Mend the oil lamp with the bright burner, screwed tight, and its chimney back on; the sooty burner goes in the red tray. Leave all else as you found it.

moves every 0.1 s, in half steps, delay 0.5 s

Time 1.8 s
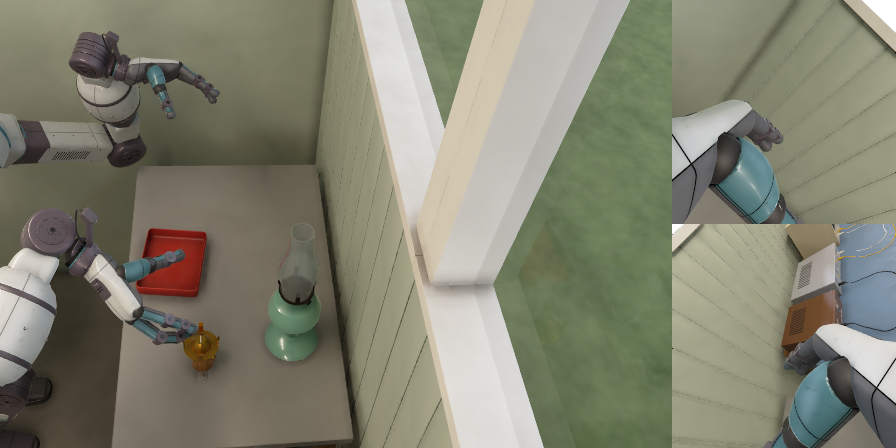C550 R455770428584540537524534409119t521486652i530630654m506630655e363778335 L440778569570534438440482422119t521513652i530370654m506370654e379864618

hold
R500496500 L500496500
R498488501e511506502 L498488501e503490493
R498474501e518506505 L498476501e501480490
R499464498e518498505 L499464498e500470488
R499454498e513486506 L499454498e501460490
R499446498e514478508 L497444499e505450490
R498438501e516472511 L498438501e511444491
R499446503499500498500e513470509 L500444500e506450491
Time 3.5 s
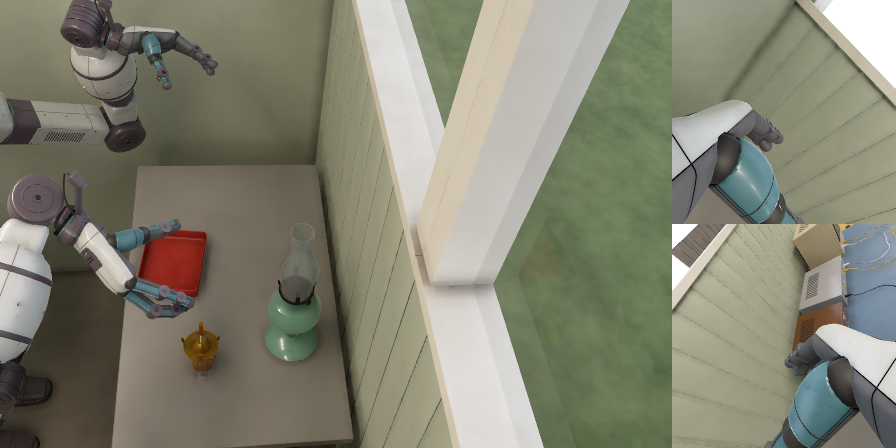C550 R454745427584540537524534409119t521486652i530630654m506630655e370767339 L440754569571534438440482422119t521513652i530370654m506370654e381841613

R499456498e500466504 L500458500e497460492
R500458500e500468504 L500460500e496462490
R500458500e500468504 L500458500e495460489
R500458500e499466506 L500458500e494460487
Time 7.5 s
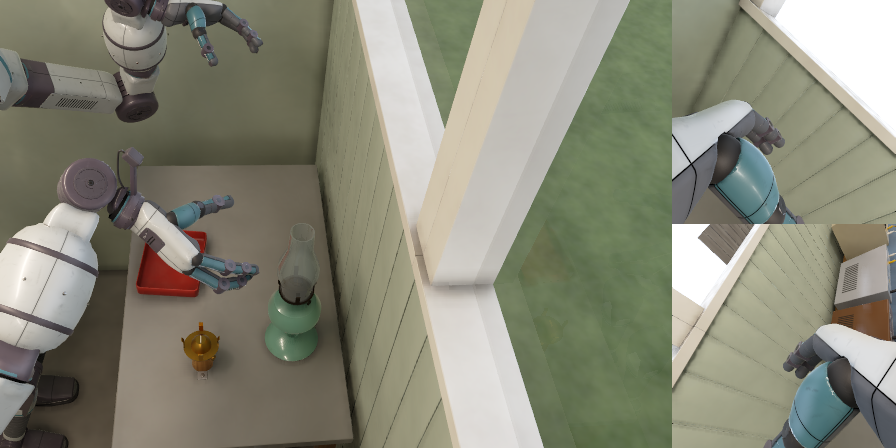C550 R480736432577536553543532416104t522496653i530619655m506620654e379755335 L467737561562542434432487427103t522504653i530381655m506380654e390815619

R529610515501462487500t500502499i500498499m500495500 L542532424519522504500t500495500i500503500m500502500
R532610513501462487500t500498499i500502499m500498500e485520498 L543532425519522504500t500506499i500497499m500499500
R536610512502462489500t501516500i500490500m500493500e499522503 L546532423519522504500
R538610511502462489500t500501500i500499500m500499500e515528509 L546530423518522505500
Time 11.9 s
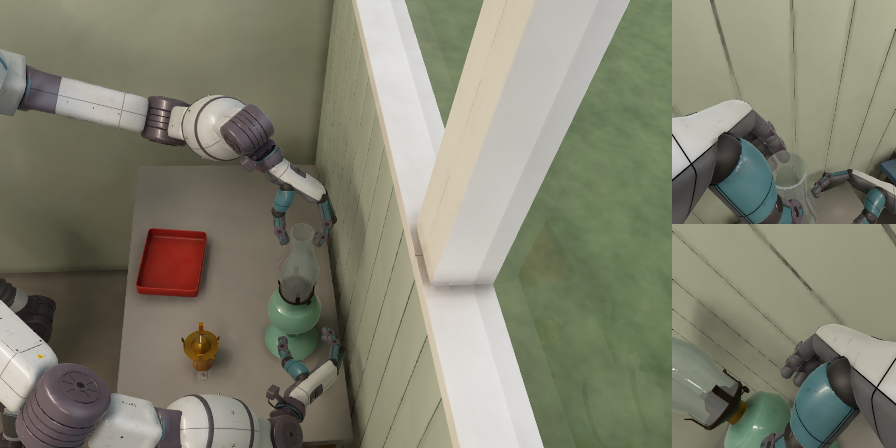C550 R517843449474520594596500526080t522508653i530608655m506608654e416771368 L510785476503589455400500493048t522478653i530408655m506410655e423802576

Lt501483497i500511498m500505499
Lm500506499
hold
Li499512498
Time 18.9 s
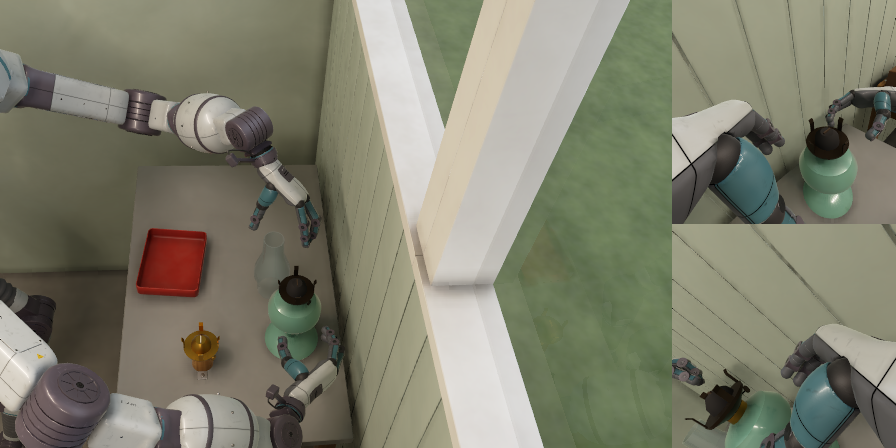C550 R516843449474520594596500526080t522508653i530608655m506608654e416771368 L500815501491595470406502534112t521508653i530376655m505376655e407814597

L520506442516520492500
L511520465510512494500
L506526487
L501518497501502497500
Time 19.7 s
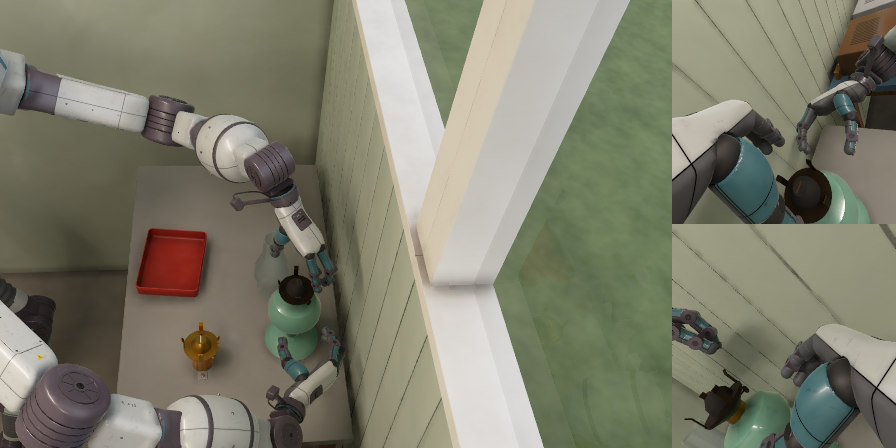C550 R516843449474520594596500526080t522508653i530608655m506608654e416771368 L509813475499600500422499563112t521508653i530376655m505376655e424801575

R499544506490498492500 L503544501t500494500i500504500m500505500
R498576511484496486500 L503566501t500491500i500508500m500508500
R496592517479496482500 L503568501t500490500i500510500m500510500
R492602529477496482500 L503560501t500490500i500509500m500511500e487522506
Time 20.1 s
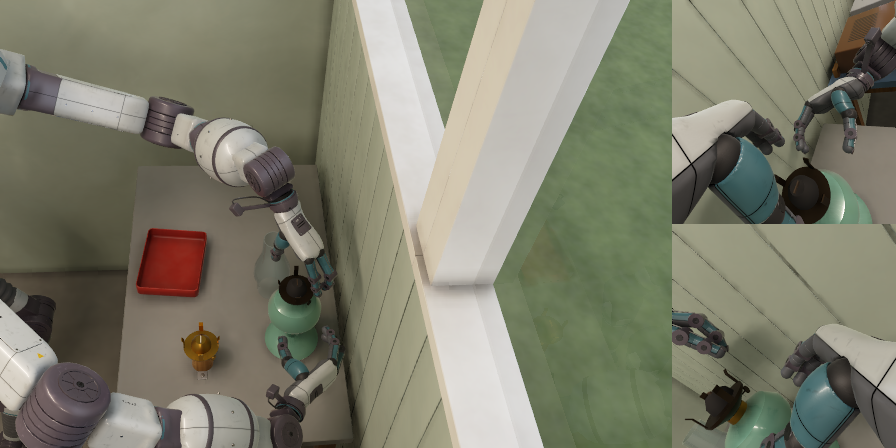C550 R516843449474520594596500526080t522508653i530608655m506608654e416771368 L509814475500600500423500564112t521508653i530376655m505376655e423801575

R487594544477496482500 L500544500t500489500i500509500m500511500
R480572572480496484500 L500520500t500489500i500509500m500511500
R474550590485496488500 Lt500502500i500509500m500511500
R473534595490498492500 Lt500501500i500497500m500500499
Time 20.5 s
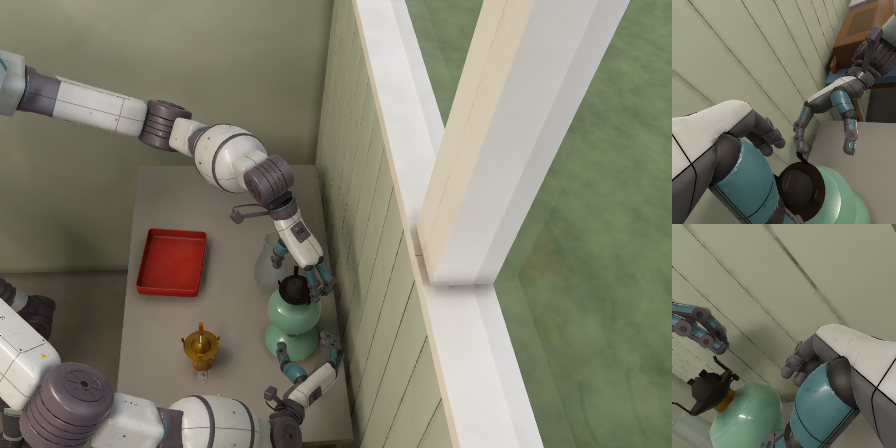C550 R516854450474530592596495528080t522508653i530608655m506608654e418777372 L510824475500600500423500564097t521501653i530383655m505383655e421807575

R476530582494500494500e510508520 Lt501486500i500505500m500501499
R485528550e513504525 Lt502470497i499515499m501506498
R494526520e511508521 Lt502460494i499523498m501511498
R500528500e504514514 Lt502463495
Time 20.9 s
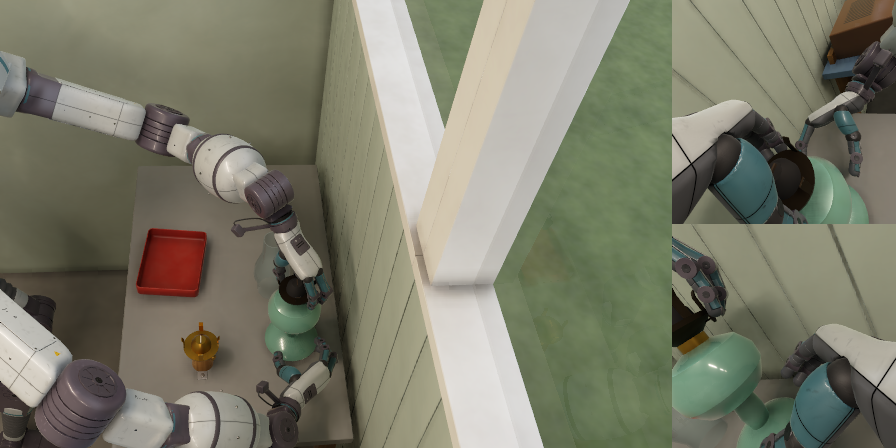C550 R513872461476546586594488532080t522508653i530608655m506608654e420784378 L510831475500600500423500564076t521492653i530393655m505396655e419809576

R498530497t498501500e500518512 Lt503462494i499526497m500515498
R497526499t495501500e500514507
R497524499497500502500t494505500i500497500m497498500e499510506
Rt494507500i500496500m497497500
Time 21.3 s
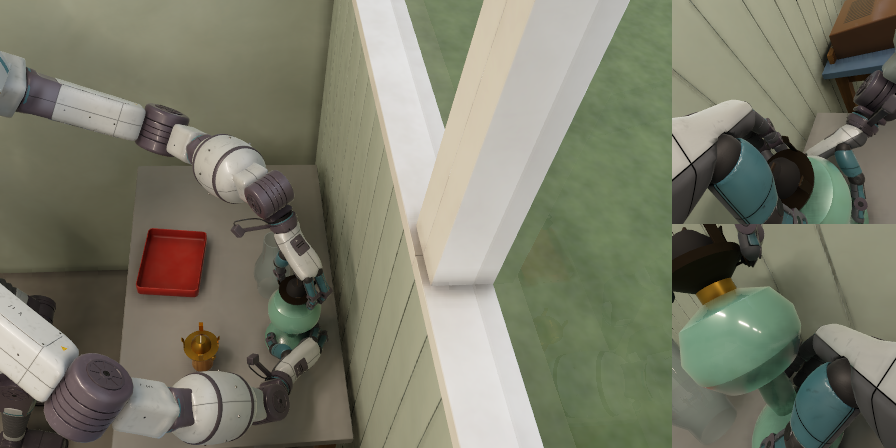C550 R509878475478549584593486533081t522507653i530608655m507609654e422785382 L510831475500600500423500564074t521489653i530393655m506397654e419809576

Ri500496500
hold
hold
L502498499501492502500
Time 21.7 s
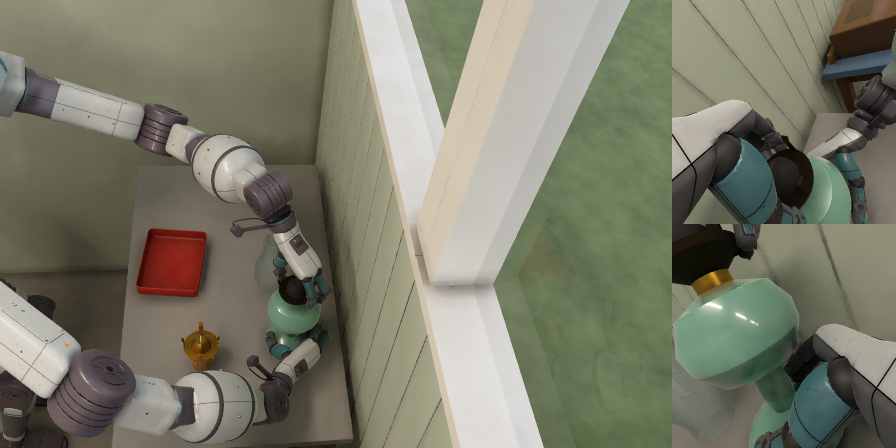C550 R510879475478549584593485533084t528506654i530608655m509613654e422787383 L510832475501600500423500564072t521489653i530394655m505398654e419809576

L502498499500482500500
L502498499500472500500
L501498502501466502500
L503498501501462502500t509462494m501515497
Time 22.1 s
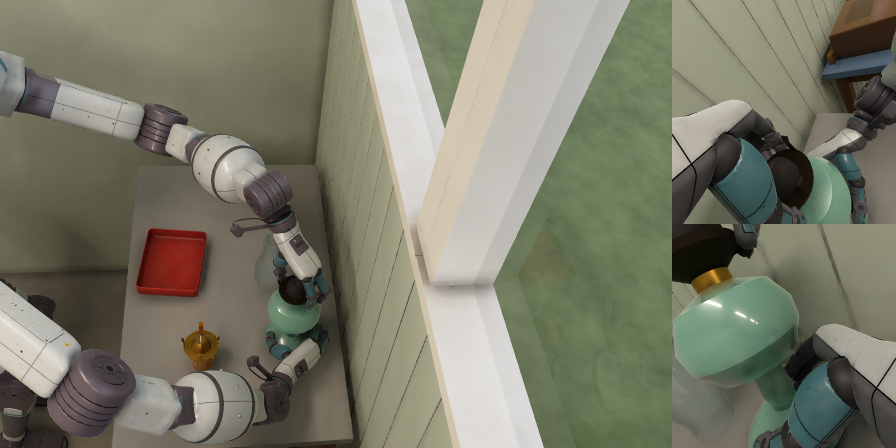C550 R510879475477549584593485534082t529507653i530604655m509615654e422787384 L510831475501600500423500564072t521489653i530394655m505398654e419809576

L501498502500460500500
L501498502500458500500t511462494
L501498502503458501500
L500498500503458501500
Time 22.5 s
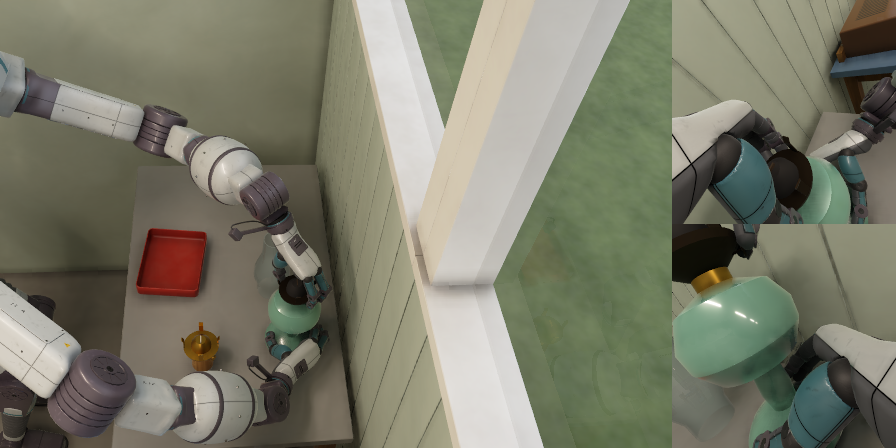C550 R510879475477549584593485534081t529508653i530604655m509615654e422787384 L509832475501600500415501553072t516488653i531394655m505397655e419810574

L499498498501460502500e507500474
L499498498501460502500
L499498498501462502500
L498498497501462502500
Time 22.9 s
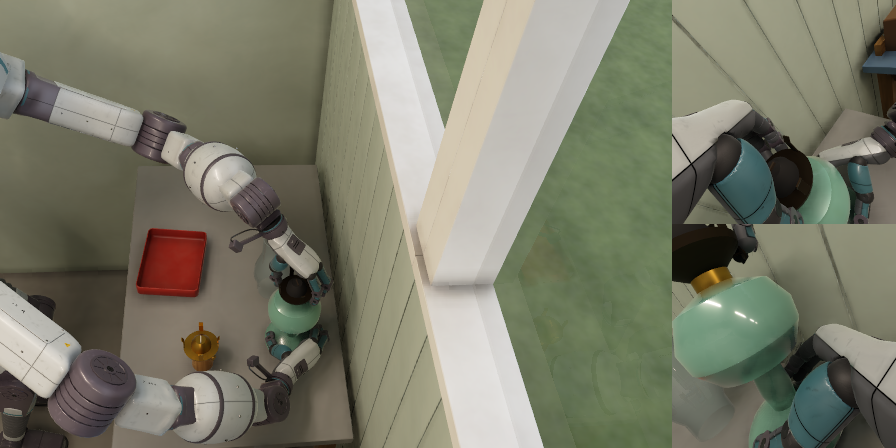C550 R510879475477549584593485534082t529508653i530604655m509615654e422787384 L510832475500600499404501529072t520488653i531393655m505397655e418813571

L498498497501464502500t503463494i499528497
L498498497503476501500
hold
hold
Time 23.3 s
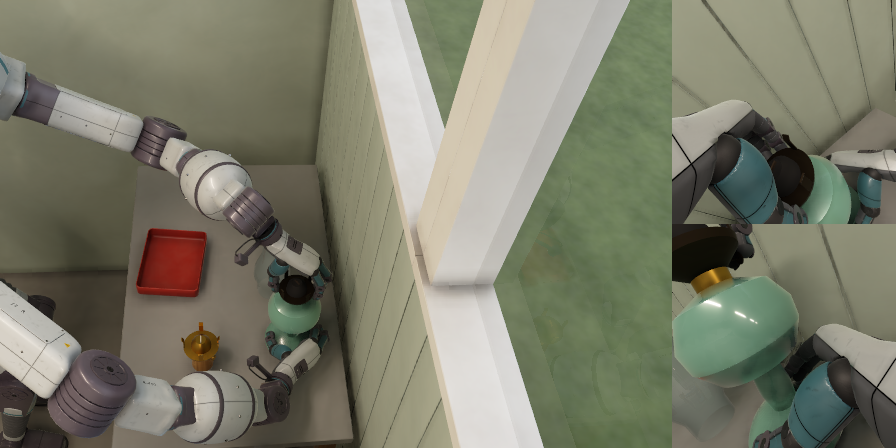C550 R510879475477549584593485534082t529507653i530604655m509615654e422787383 L509831476500600499400500502072t523488653i530393655m505398655e419814565

L503502501500500500500t502463494
hold
hold
hold
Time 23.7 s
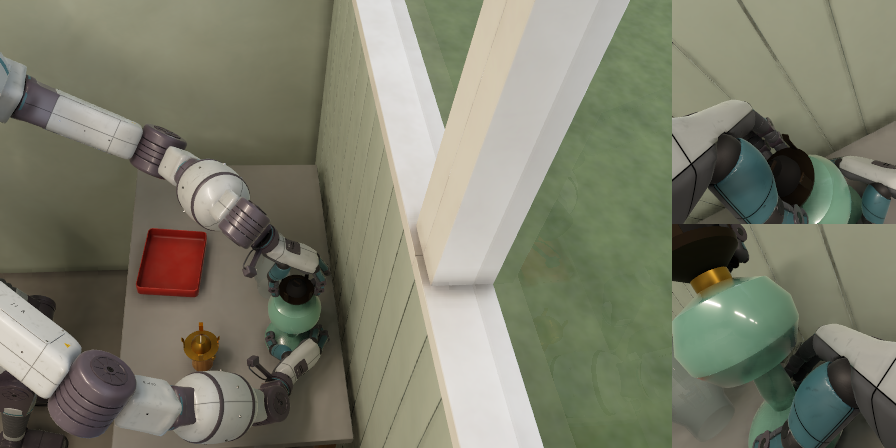C550 R510879475477549584593485534082t530507653i530604655m509615654e422787383 L509831476501600500402501482072t524487654i531392655m505398655e419814561

L503502501t501463494
hold
hold
hold
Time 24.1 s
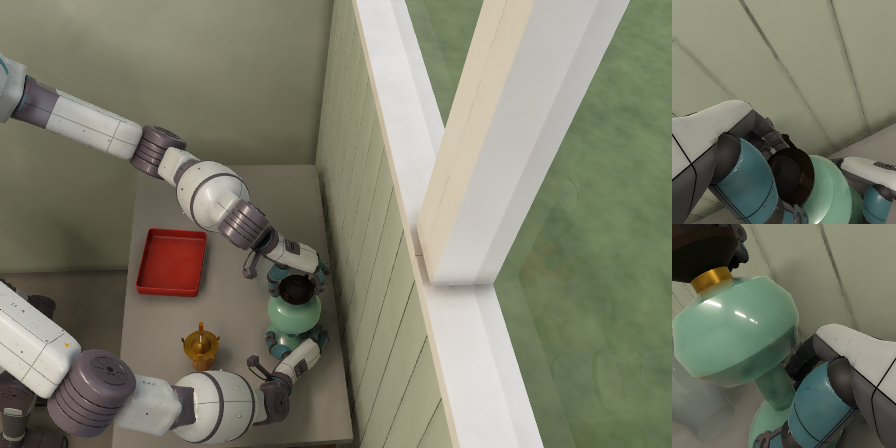C550 R510879475477549584593485534082t530508653i530604655m509615654e422787383 L509831476501600500402501481072t523487653i531393655m505398655e419814561

Lt500465494i498526497m501514497
L502502499t500483499i499513500m501507499
L501500497t501500500i501500500m500500501
L499498498499500503500t500501500i500499500m500499500
hold
Lt500501500i500501500m500500499
Lt500502500i500501500m500500499
Lt500506500i500496501m500496500
Lt499509500i499492500m501491500
Lt499510499i499488499m501487499
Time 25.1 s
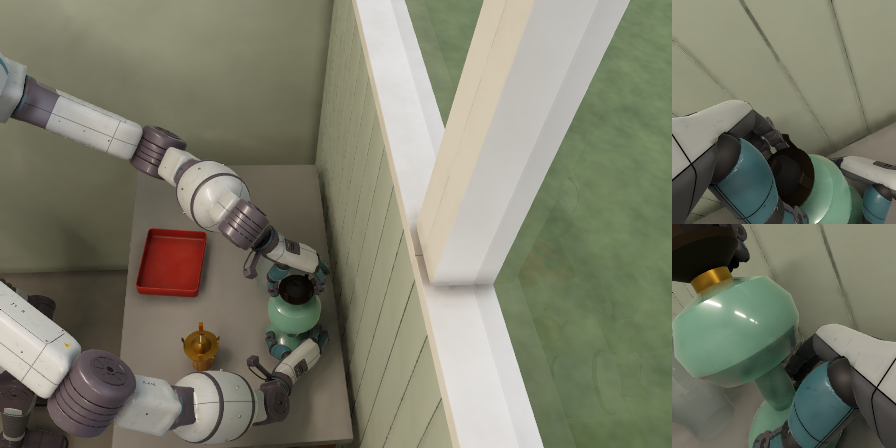C550 R510879475477549584593485534082t530508653i530604655m509615654e422787383 L509831476500600500402500481077t523489654i531389655m505395655e419814560

Li499494499m501492499
Lt499503500i499499500m500498500
Li500503500
Li500503500
Li500503500
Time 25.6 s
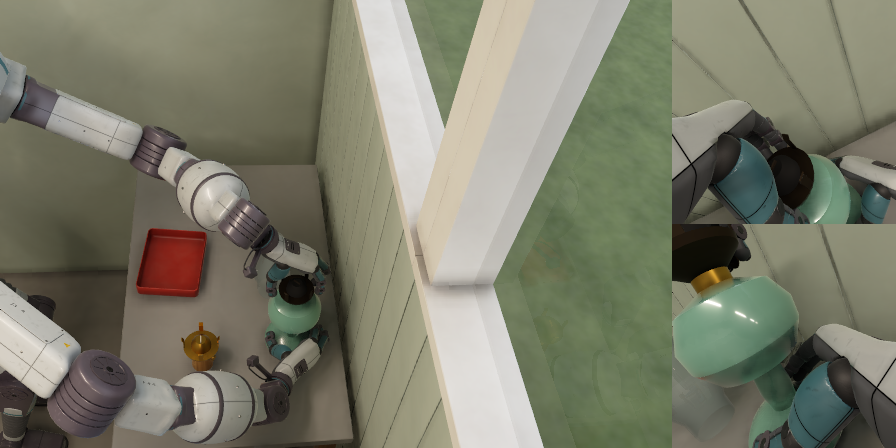C550 R510879475477549584593485534082t530508653i530604655m509615654e422787383 L509831475500600500402500481090t523496654i531383655m505388655e420814560

Li500502500
L504502500i500502500
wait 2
L506504498
L507504496
hold
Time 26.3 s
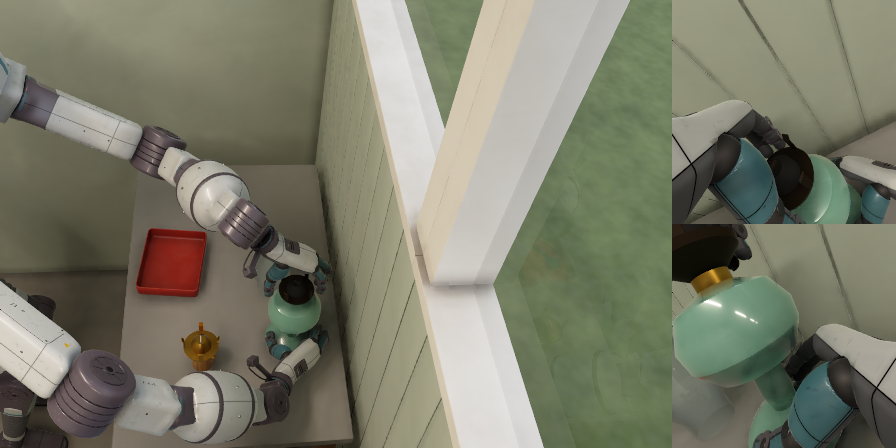C550 R510879475477549584593485534082t530508653i530604655m509615654e422787383 L509831475500600500402500481097t522501653i530384655m505384655e420814560

L506504498
L504504500500512500500
L504504500500530500500
L506502501500556500500
L506502501500578500500e494488565
L505502504498592501500
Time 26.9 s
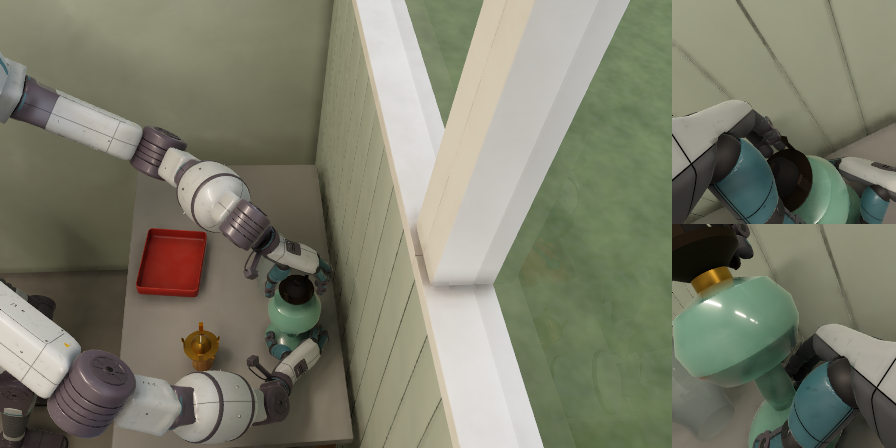C550 R510879475477549584593485534082t530508653i530604655m509615654e422787383 L509831475500600500402500481097t522501653i530384655m505384655e420814559

L504502502498596501500
L504504502497594502500
L504504500497594502500
L509494504500578500500
